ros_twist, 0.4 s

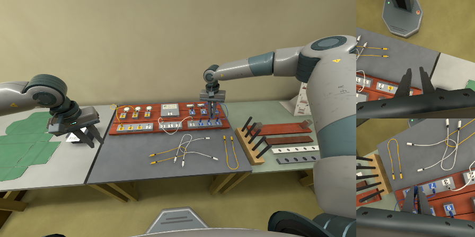R 632 -254 163, -12 -16 -98, 46 87 -20, 11. L 434 320 242, 0 0 -100, -42 91 0, 26. Base. Camera 135 -6 682, 68 -5 -73, -8 -100 0

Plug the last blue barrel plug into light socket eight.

right_twist: {linear: {x: 0.221, y: -0.002, z: -0.009}, angular: {x: -0.38, y: -0.87, z: -0.13}}
right_gripper: {position: 0.000}
left_twist: {linear: {x: 0.000, y: 0.000, z: 0.000}, angular: {x: 0.00, y: 0.00, z: 0.00}}
left_gripper: {position: 0.026}
cmd_vel: {linear: {x: 0.000, y: 0.000}, angular: {z: 0.000}}
